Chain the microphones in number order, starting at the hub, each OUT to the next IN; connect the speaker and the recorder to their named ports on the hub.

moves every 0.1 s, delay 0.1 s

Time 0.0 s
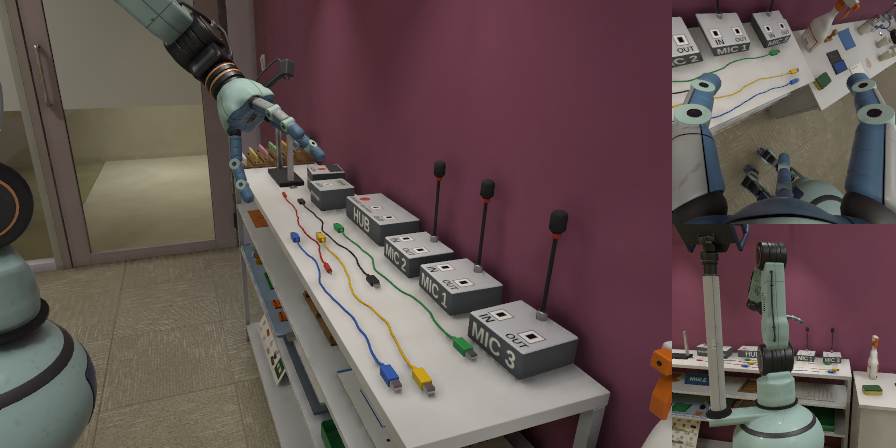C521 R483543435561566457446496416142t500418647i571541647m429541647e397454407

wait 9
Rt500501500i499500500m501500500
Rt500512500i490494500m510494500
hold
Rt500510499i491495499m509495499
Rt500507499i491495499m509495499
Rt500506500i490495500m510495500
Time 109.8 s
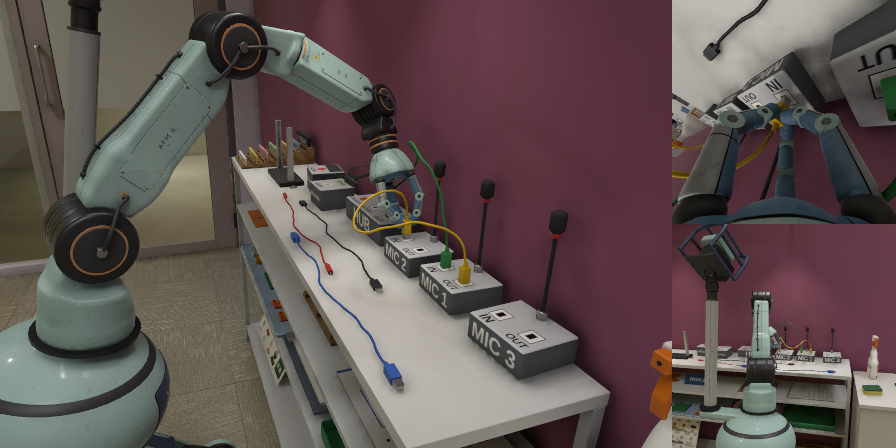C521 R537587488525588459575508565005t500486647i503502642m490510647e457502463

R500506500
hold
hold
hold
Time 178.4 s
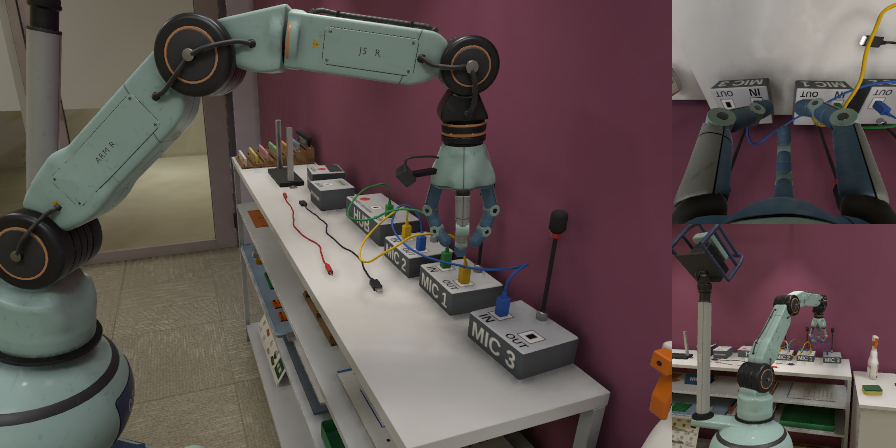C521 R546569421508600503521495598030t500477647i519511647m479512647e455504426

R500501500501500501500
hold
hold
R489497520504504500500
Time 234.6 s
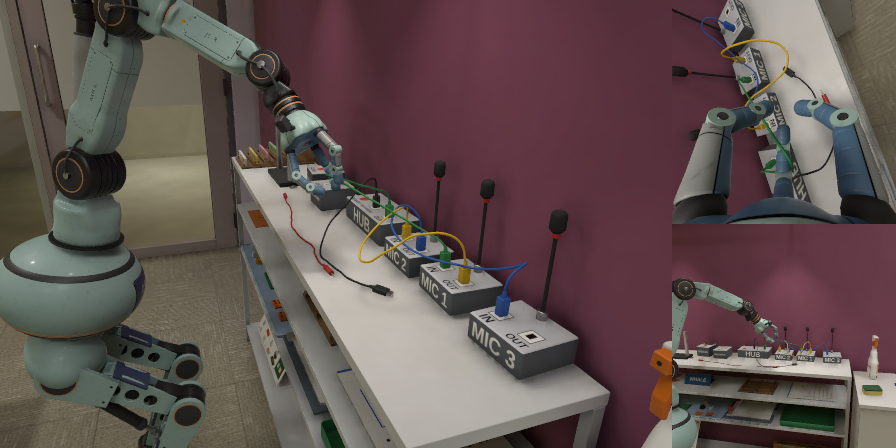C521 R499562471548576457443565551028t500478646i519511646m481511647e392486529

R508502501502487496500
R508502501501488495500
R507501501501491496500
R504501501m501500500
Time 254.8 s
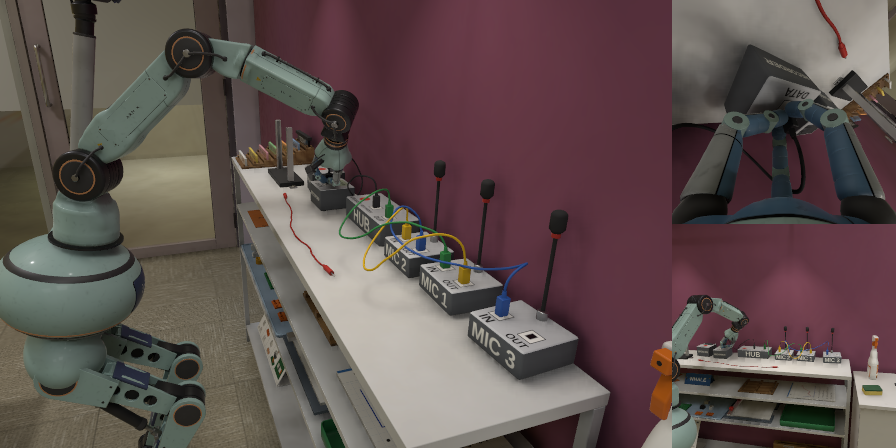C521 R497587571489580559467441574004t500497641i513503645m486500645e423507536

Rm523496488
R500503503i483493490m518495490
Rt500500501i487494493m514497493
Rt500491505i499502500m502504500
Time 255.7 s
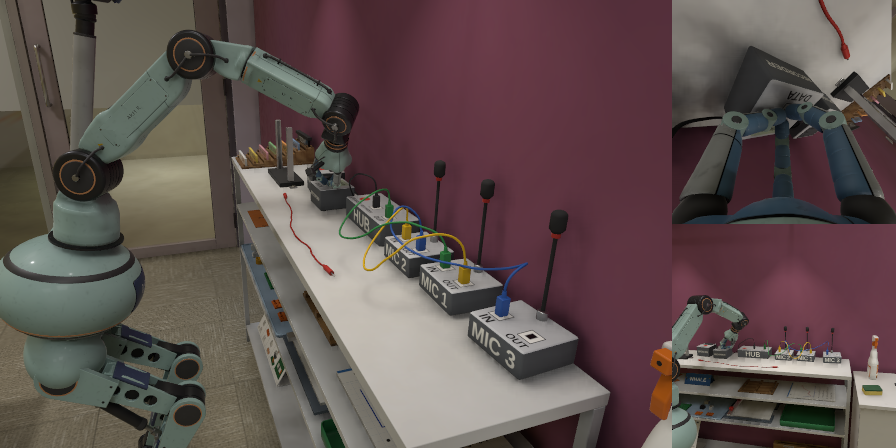C521 R497588572489580559467441574006t500493643i512506646m488505646e423507536

R502480493t500486503i503502500
R502477492t500494502i500499500
R501480493t500501500i499499500
R501486496t500504500
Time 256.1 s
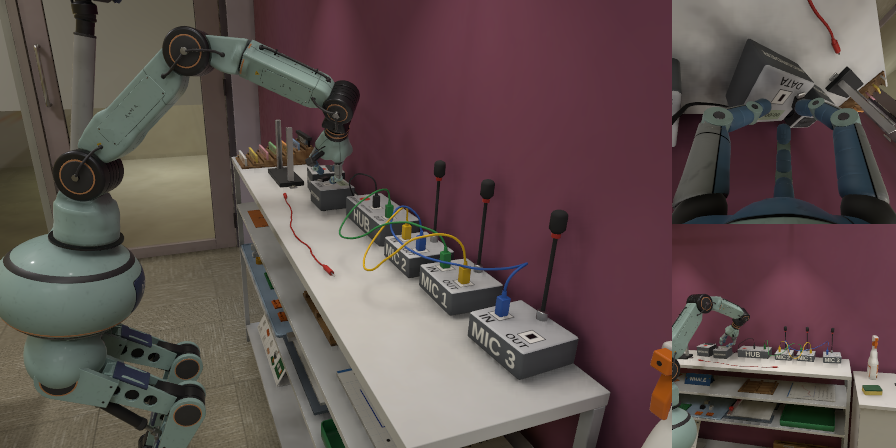C521 R498580569489580559467441574031t500474647i520512647m481510647e422505535

R501493498
R501497499
hold
hold
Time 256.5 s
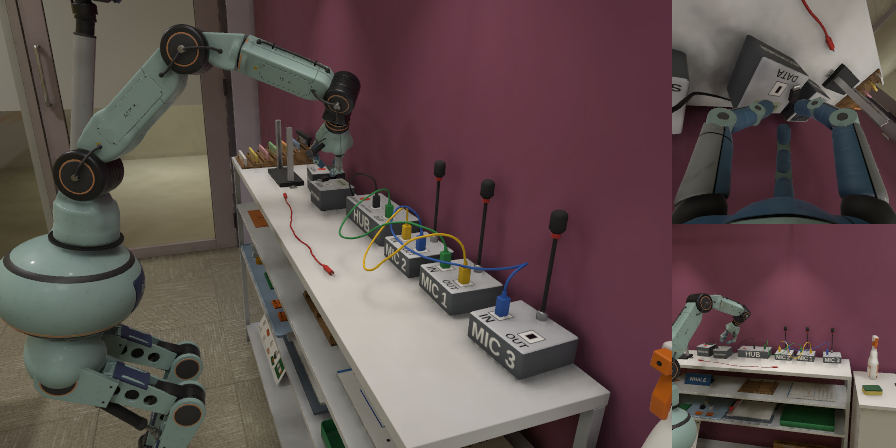C521 R498576568489580559467441574028t500478647i519511647m481510647e421505534

hold
R499500503494501503500
R499500507489502506500
R499500510486503507500
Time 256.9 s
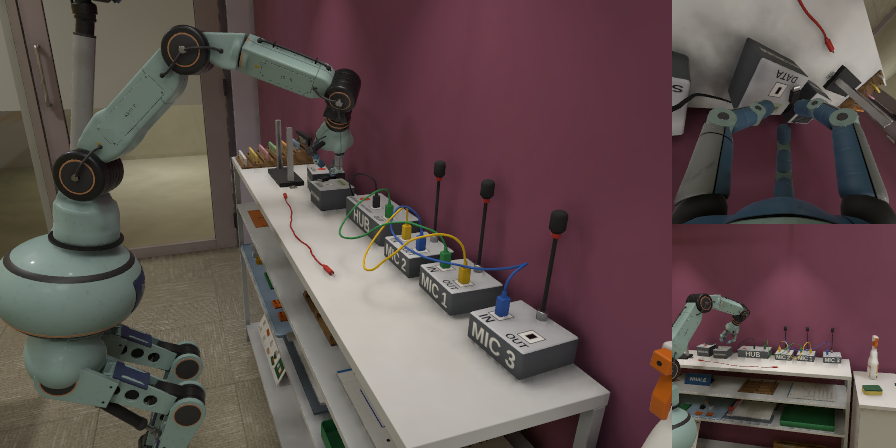C521 R498576569487583554470445578027t500478647i519511647m481510647e421505535

R500500509485504507500
R499500509484505506500
R499500510484505505500
R499501510484506504500
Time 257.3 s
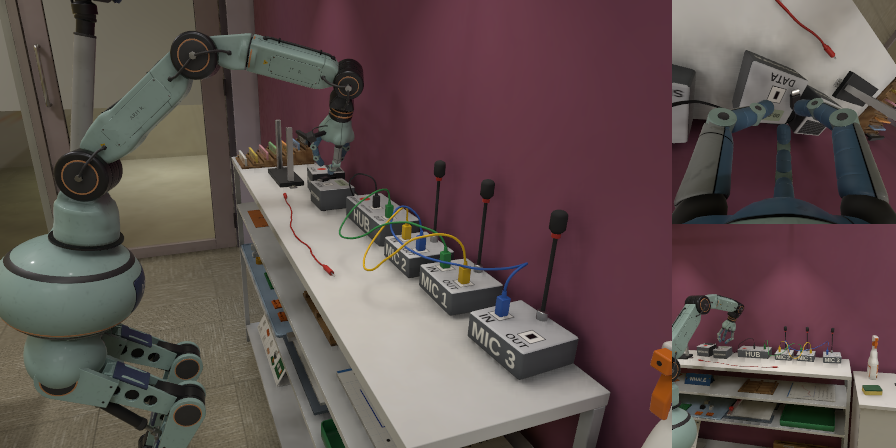C521 R497577572481592535480461590027t500478647i519511647m481510647e423508541

R499501509484507503500
R499501509485507502500
R498501509485507502500
R498501509485508501500
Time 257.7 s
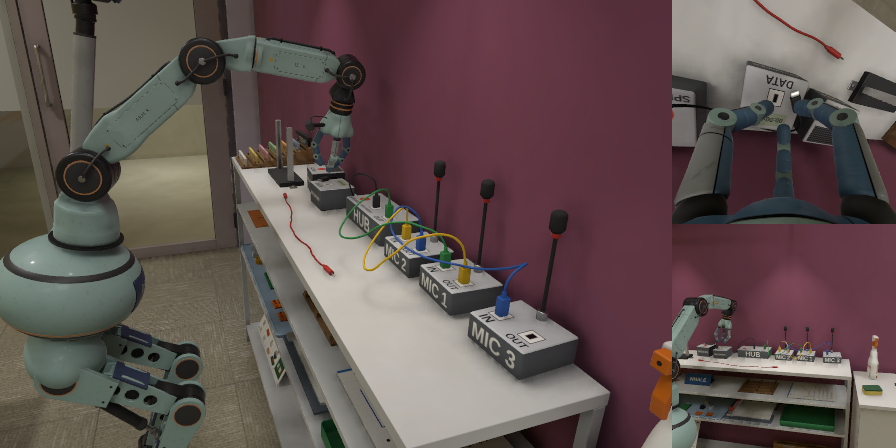C521 R497577576480597515491483598027t500478647i519511647m481510647e425511547

R499501508484509500500
R499502508485509499500
R499503508485508498500
R498502508485508497500
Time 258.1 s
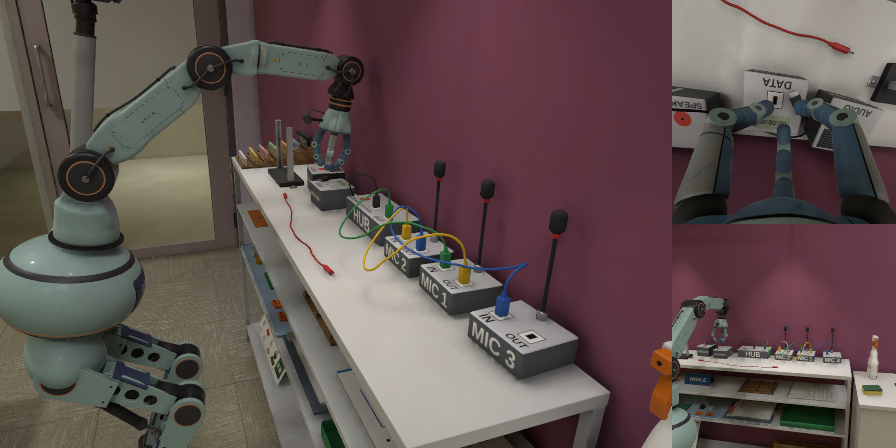C521 R496578579481598495505506600027t500478647i519511647m481510647e426514554

R498502508486509496500
R499503507486509496500
R499503507486509495500
R499504508486509495500
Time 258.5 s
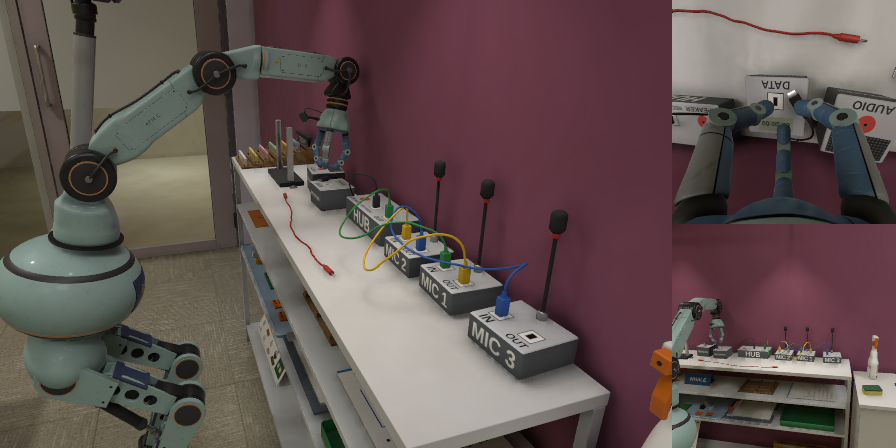C521 R496579581484596477519526595027t500478647i519511647m481510647e426517560

R498503507486509494500
R498504506487509493500
R499503507488508493500
R499504508490506494500
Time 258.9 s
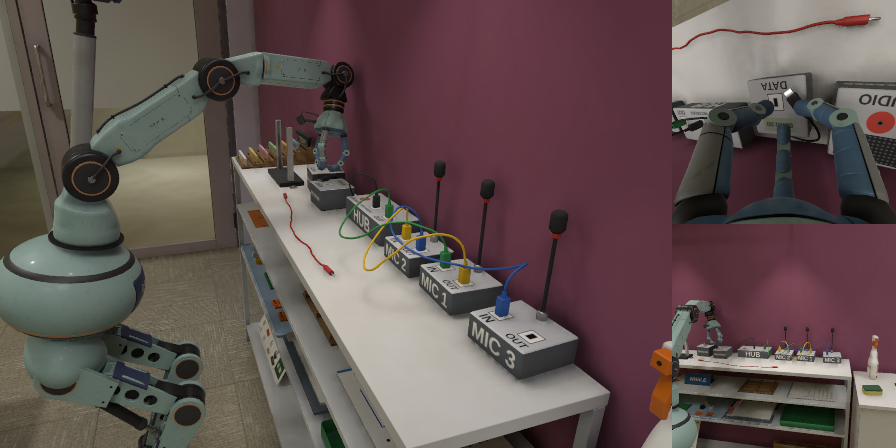C521 R495580584489591460535542584027t500478647i519511647m481510647e426521567

R498505508494504496500
R498503506497502498500
hold
hold
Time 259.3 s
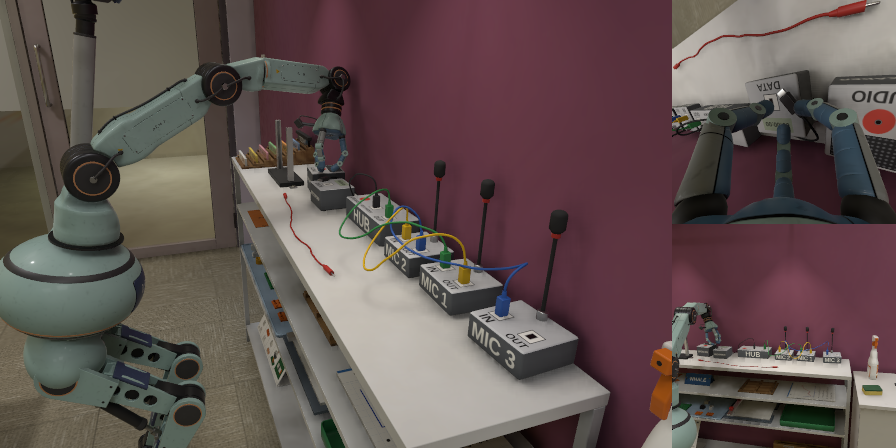C521 R495581586491588453541547578027t500478647i519511647m481510647e426525571

R500500500
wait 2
R500505498501499502500t500501500i499499500m501500500
R500510496502499503500
R500511496502499502500
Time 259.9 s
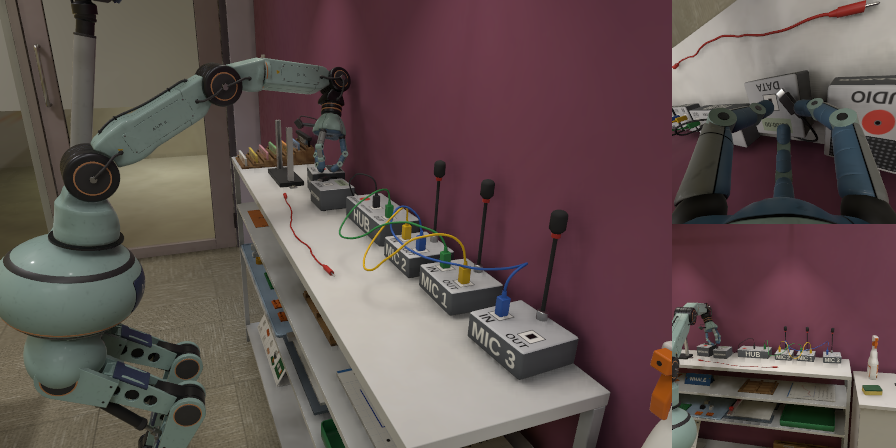C521 R495582586490588453540547579027t500478647i519511647m481510647e427525571

R500509497502499501500
R500507499
R500506500
R500505501
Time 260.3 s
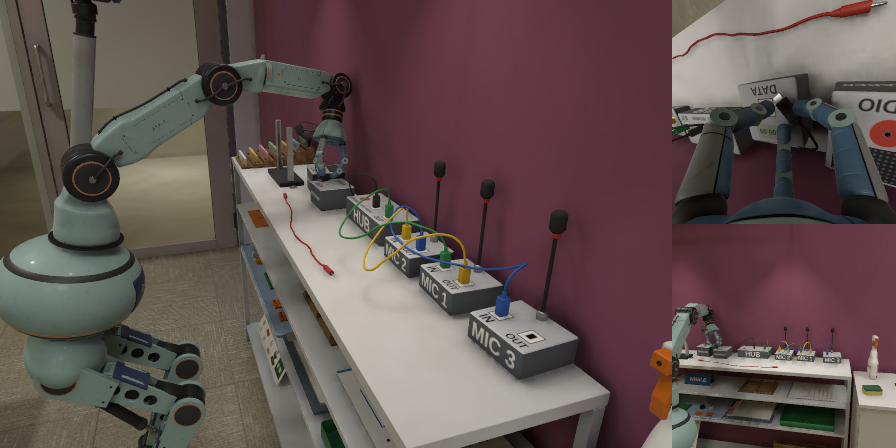C521 R495586585489589455538545580025t500479647i518510647m482510647e427525570

hold
hold
hold
Rt500506500m504499500
hold
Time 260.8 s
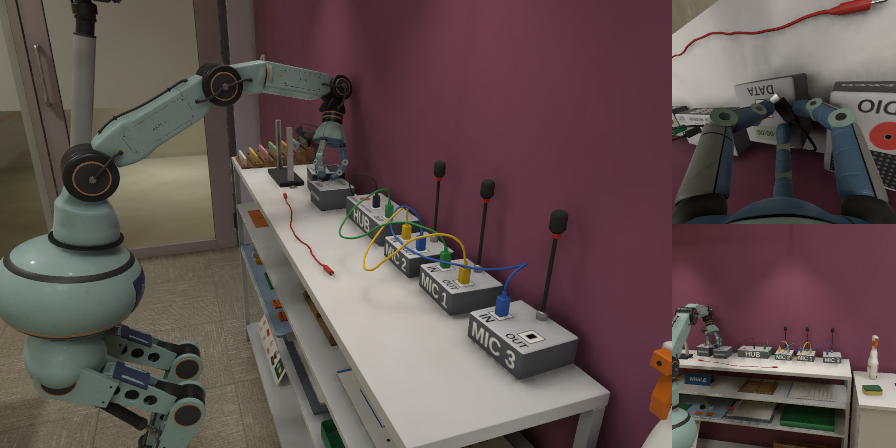C521 R495587585489589455538545580025t500479647i518510647m482509646e427525570

Rt500506500m504499500
Rt500501499i498500499m501500499
Rt500503498i494497498m504498498
Rt500504497i492496497m506497497
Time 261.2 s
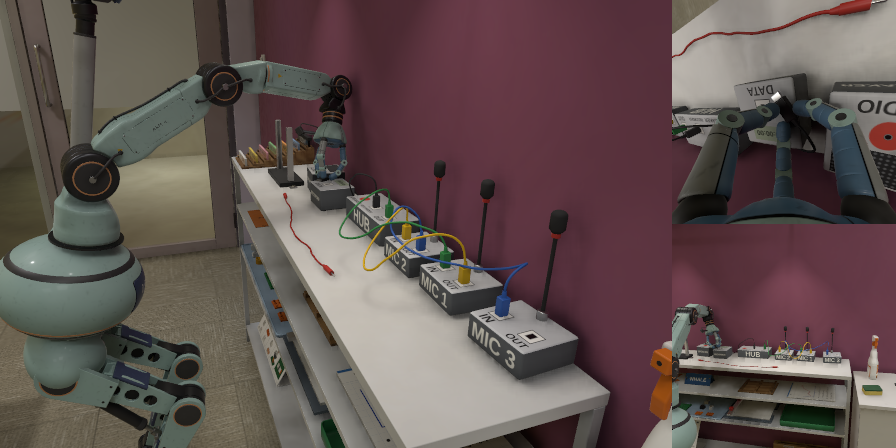C521 R495587585489589455538545580018t500485646i518510646m485508646e427525570

Rt500504498
R500500499
Ri492496497m505498498
Rt500502499i491496496m506498497
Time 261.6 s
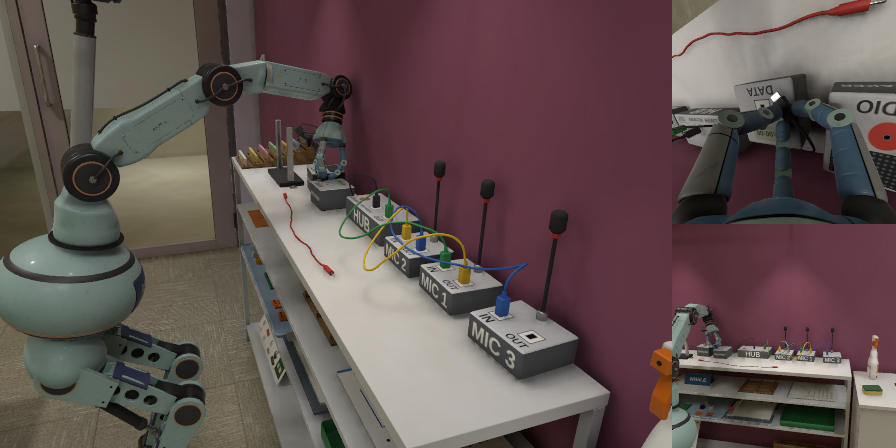C521 R495587585489589455538545581014t500489644i517509646m487506645e427525570

R500501499t500502499i490495496m507497497
Rt500503499i489495495m508497496
Rt500504498i488494494m509496495
hold
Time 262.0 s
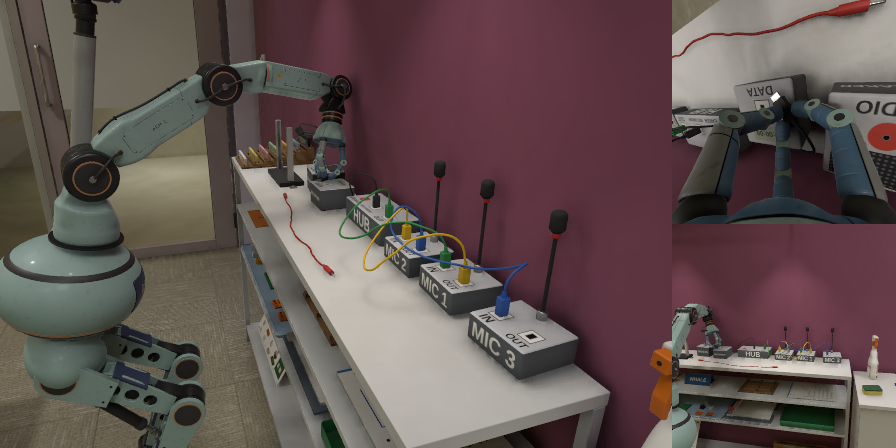C521 R495587585489589455538545581012t500490644i516509646m487506645e427525570

hold
hold
R501500499m510497496
R500496498t500501500
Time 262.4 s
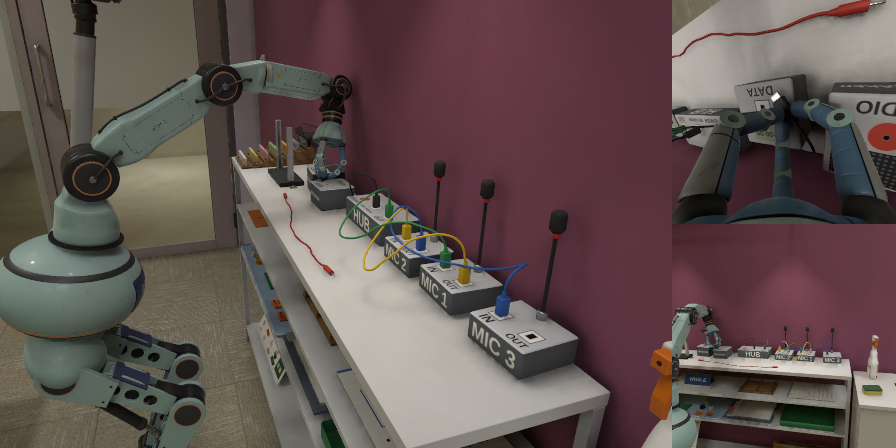C521 R495587585489589455538545581011t500492643i516508646m487505644e427525570

R499494498m510498496
R498493499t500499501i490498496m508500497
R499495500t500498501i492500497m506501498
R500497500
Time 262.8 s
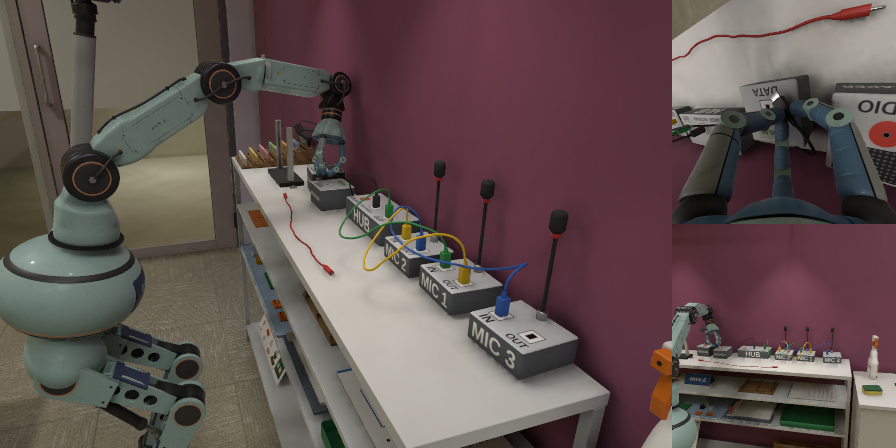C521 R494585585489589455538545580010t500492643i516507645m487504645e426524570

R500499500
hold
hold
hold
R499500499499494500500
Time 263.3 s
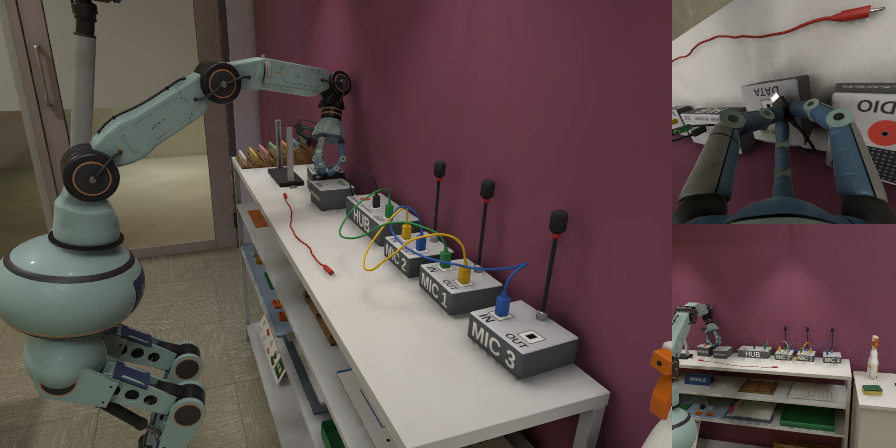C521 R494584585489589455538545580011t500490644i516507646m487505645e426523570

R499500497498487500500
R498500495498483500500i493498497m506499497
R498500495498482500500
R498500495498482500500t500501500i492497497m507499497
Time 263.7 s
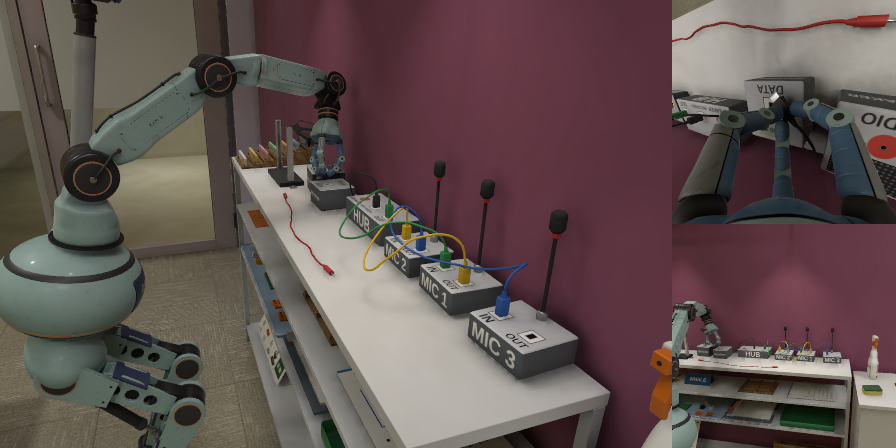C521 R494585583496588452525547585011t500490644i516507646m487505645e423518569

R498500495498482500500i492498497m506500498
R498500495498482500500
R499500495498482500500
R499500495498482500500
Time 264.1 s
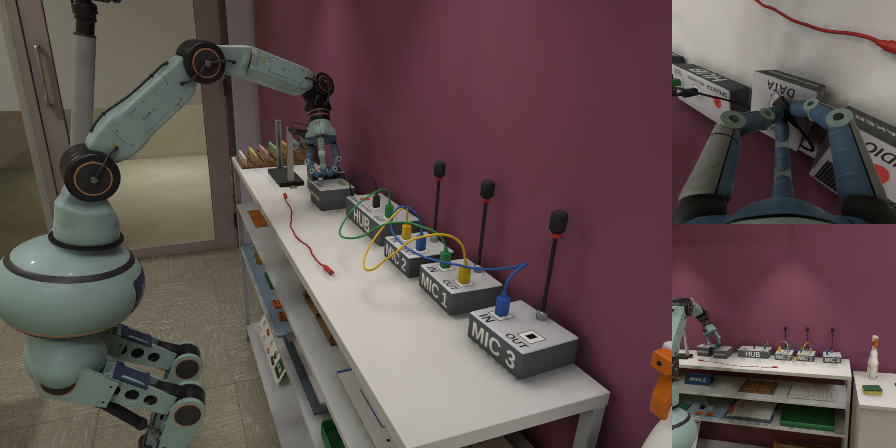C521 R493585581510586450501550587011t500491644i516507646m487505645e417510567

R498501495499482500500
R498501495498482500500
R498500494498482500500
R498500495498482500500
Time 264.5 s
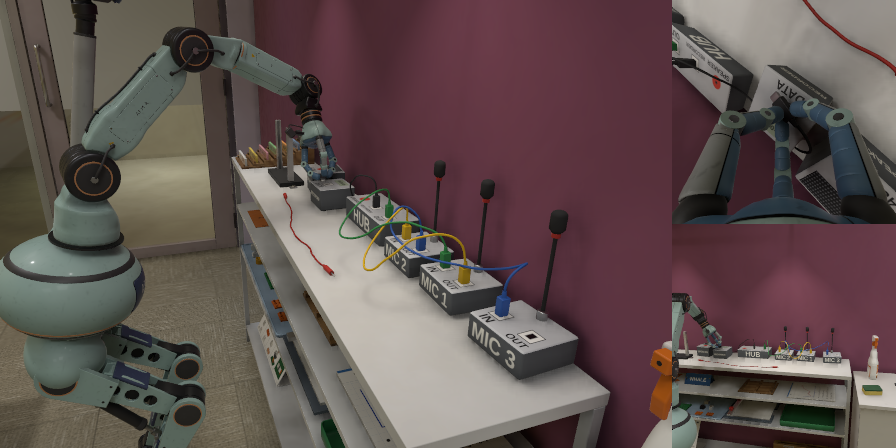C521 R493585579523585452477553582011t500491644i516507646m487505645e411503563

R498500495498482500500
R498500494498482500500
R499500494498482500500
R498500494498482501500
